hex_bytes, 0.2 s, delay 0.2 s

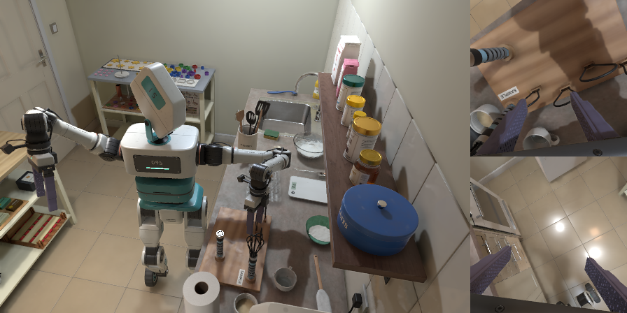R -598 784 747, -1 94 -34, -68 25 69, 128. L 121 1024 861, 0 99 -16, 52 14 85, 74. Base. Camera 1193, 2 61 79, 100 -4 0

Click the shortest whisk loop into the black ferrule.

8008008008008008000007B58419868617D96726BE800800800
